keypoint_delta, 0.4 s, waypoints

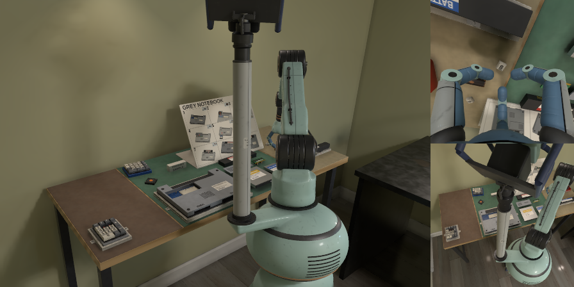R 335 722 1651, 0 100 -1, -90 0 -43, 32, tips 0 -24 133, 21 12 133, -21 12 133. Base. Camera 1617, 1 39 92, 100 -3 0

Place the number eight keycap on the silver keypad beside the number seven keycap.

R504539499496501498504501502t500501500i499500500m501500500
